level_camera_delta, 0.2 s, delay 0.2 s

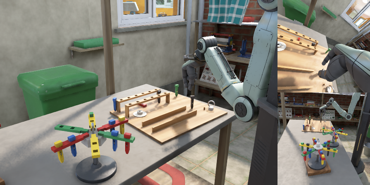R 250 421 1244, -1 100 -1, -26 0 97, 11, tips 19 35 149, 21 78 150, 8 52 89, -13 49 80. Base. Camera 582, -1 34 94, 100 2 0

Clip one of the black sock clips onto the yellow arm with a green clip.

R536536540500507499499t500500500i499500500m500500499r500500499 B500500500
